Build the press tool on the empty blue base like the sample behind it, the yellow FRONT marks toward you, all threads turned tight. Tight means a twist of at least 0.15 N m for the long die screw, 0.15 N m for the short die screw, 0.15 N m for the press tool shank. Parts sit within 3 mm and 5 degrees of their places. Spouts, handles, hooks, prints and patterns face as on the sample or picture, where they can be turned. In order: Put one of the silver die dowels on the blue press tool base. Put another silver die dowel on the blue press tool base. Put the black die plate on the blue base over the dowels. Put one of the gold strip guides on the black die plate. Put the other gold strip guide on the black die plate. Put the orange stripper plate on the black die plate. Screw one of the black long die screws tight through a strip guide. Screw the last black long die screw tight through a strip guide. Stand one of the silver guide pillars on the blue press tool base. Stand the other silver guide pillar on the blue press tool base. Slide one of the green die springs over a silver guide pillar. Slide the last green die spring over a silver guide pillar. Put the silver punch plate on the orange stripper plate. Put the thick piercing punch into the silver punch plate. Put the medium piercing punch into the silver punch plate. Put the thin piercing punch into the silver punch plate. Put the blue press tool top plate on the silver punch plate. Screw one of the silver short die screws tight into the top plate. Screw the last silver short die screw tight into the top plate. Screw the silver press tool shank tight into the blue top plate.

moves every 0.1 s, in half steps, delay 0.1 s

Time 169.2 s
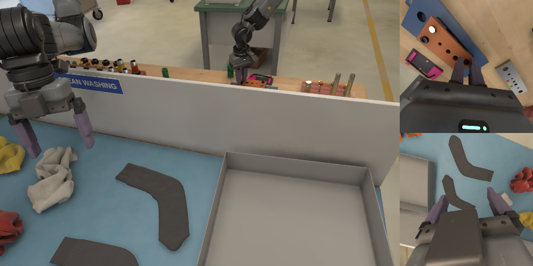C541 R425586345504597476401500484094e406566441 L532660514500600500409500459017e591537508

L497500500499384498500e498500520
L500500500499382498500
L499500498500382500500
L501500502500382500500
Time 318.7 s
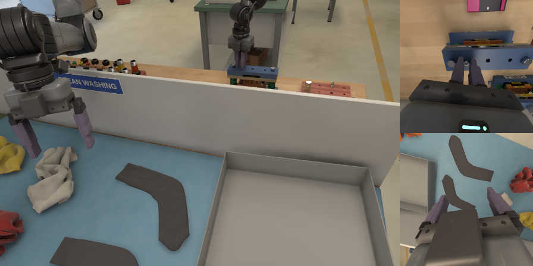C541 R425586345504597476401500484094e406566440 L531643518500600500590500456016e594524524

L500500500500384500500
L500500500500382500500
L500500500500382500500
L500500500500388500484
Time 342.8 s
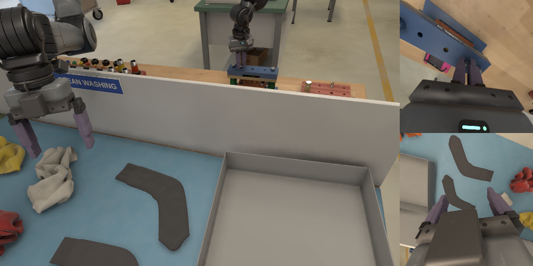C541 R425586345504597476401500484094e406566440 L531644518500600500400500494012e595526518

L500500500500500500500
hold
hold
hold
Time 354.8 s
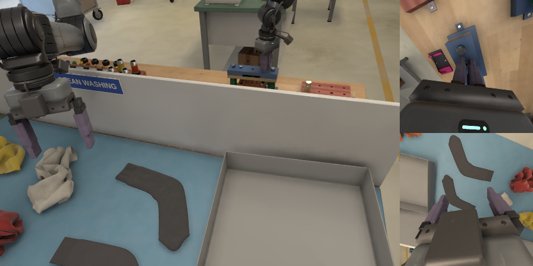C541 R425586345504597476401500484094e406566440 L556644509500600500417500445011e601510514

L502502499500616500500
L502502499500616500500
L502502499500616500500
L502502499500616500500
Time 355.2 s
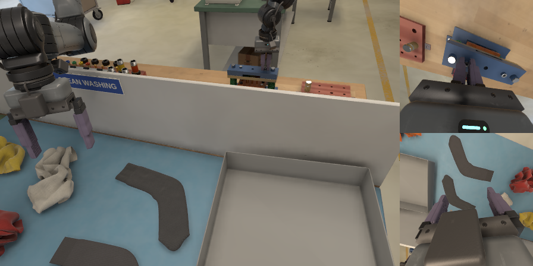C541 R425586345504597476401500484094e406566440 L556644509500600500404500528011e601510514

L502502499500610500510
L500502497500584500505
L500502497500552500500
L499502498500526500500
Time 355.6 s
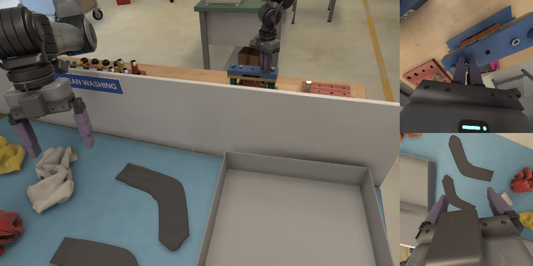C541 R425586345504597476401500484094e406566440 L556644509500600500451500587011e601510514

hold
L500500500500502500500
hold
hold
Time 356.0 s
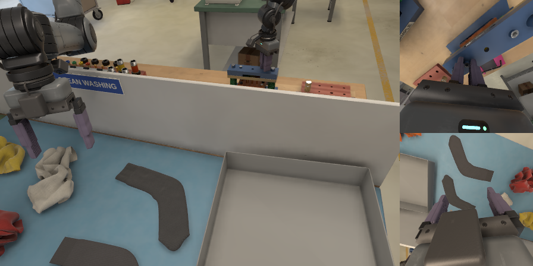C541 R425586345504597476401500484094e406566440 L556644509500600500461500592016e601511514

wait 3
L501496502500484500500
L501494502500462500500
L500496500500428500500
L499498498500398500500
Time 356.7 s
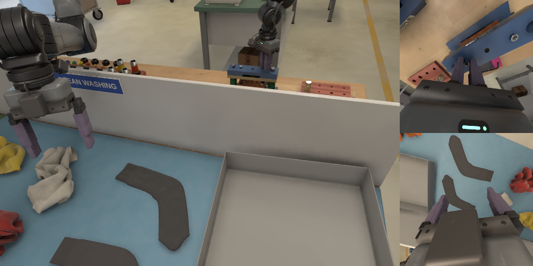C541 R425586345504597476401500484094e406566440 L556643509500600500449500586016e601510514

L500498500500386500500
L501500502500382500500
L500500500500382500500
L499500498500382500500
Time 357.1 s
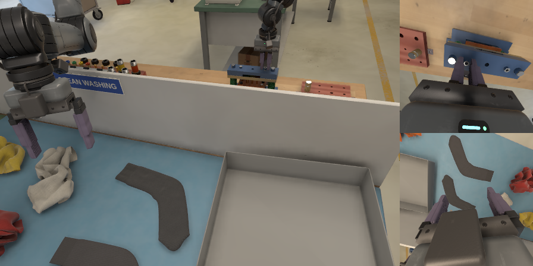C541 R425586345504597476401500484094e406566440 L556643509500600500402500521016e601509515

L500500500500382500500
L500500500500382500500
L500500500500382500500
L500500500502382499500
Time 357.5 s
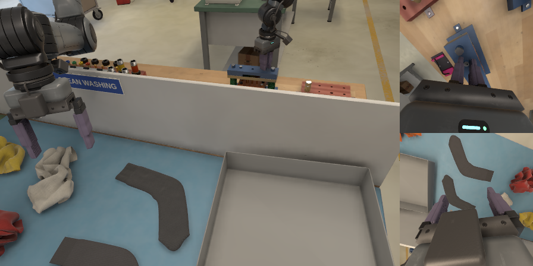C541 R425586345504597476401500484094e406566440 L556643509499600500423499436016e601509515

L500500500502382499500
L500500500500382500500
L500500500500382500500e501500494
L500500500500382500500
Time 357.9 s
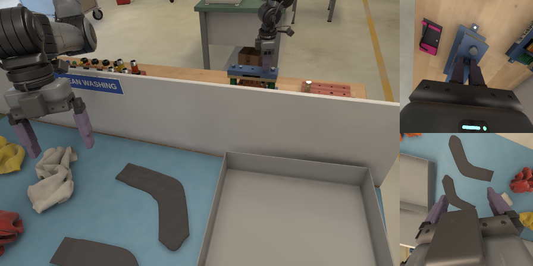C541 R425586345504597476401500484094e406566440 L556643509500600500502500400016e601510515

L500500497499382498500
L500500503500382500500
L500500500500382500500
L502500499500382500500
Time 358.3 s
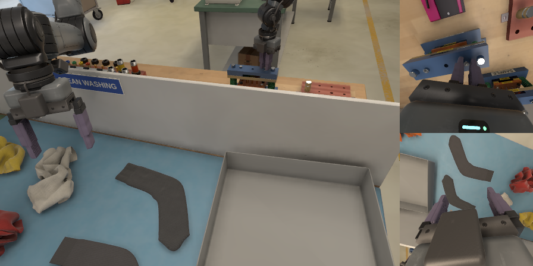C541 R425586345504597476401500484094e406566440 L556643509500600500579500439016e601510515

L500500500500382500500
L500500500500382500500
L500500500500382500500
L500500500500388500484
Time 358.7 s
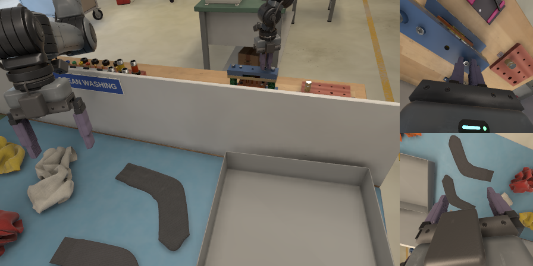C541 R425586345504597476401500484094e406566440 L556643509500600500597500524016e601510515

L500500500500416500500
L500500500500448500500
L500500500500474500500
hold
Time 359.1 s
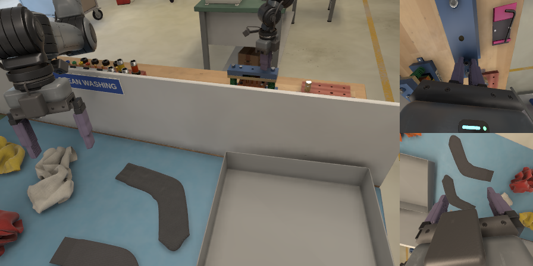C541 R425586345504597476401500484094e406566440 L556643509500600500563500578016e601510515

hold
hold
hold
L500500500500516500500
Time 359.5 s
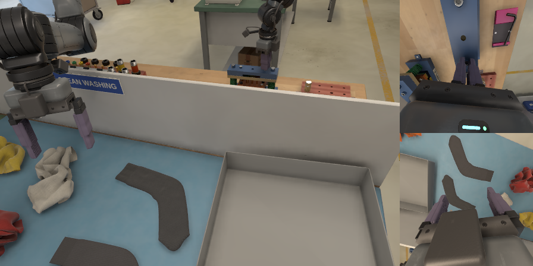C541 R425586345504597476401500484094e406566440 L556643509500600500560500580011e601510515

L500500500500538500500
L500500500500572500500
L500500500500602500500
L500500500500614500500
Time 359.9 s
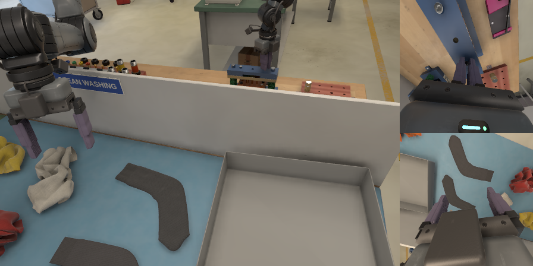C541 R425586345504597476401500484094e406566440 L556643509500600500587500549011e601510515

L500500500500616500500
L500500500500616500500
L501500502500616500500
L501500502500618500500
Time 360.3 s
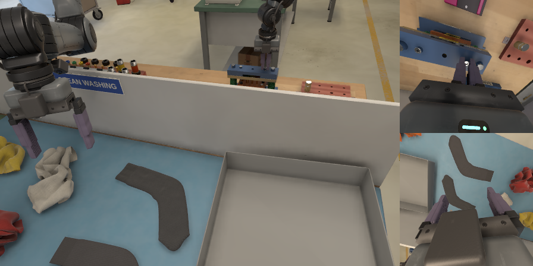C541 R425586345504597476401500484094e406566440 L556643509500600500593500464011e601510515

L501500502500618500500
L501500502502616499500
L503500500502616499500
L503500500500616500500
